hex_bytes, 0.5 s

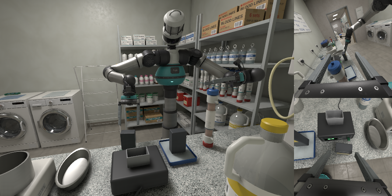R -100 293 619, 0 84 -55, -100 0 0, 80. L 313 110 663, -99 12 -4, -1 28 96, 80. Camera 435, -1 26 96, 100 3 0

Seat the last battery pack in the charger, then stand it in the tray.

7C282EA727ED7FA84D0068008007FF800800800000
